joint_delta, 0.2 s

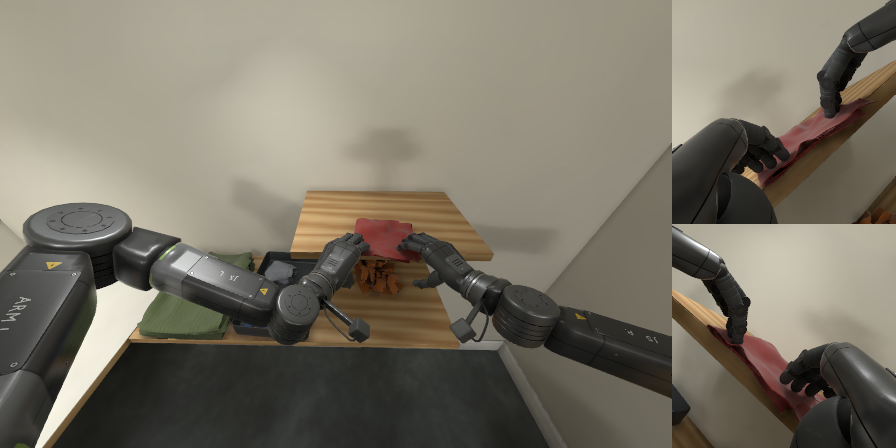R joints 56 74 -73 132 -9 -27 86, 457 -176 320, 60 35 -72, 62 36 70, 74, tips 15 1 124, 21 90 125, 5 90 125, -13 93 121, -27 94 107. L joints 96 25 -115 125 -8 -69 110, 459 -52 320, 60 -35 -72, -62 36 -70, 73, tips 15 -1 124, 22 -89 126, 4 -90 125, -12 -92 122, -27 -94 107. Torso joints 399. Base. Head 0 35. Camera 80 -2 707, 81 0 -58, 0 -100 0

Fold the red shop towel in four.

R520496496496530500481501t500500500i500502500m499502500r500500500l500500500 L508503507496513511495501t500500500i499498500m500499500l500500501 B500500500
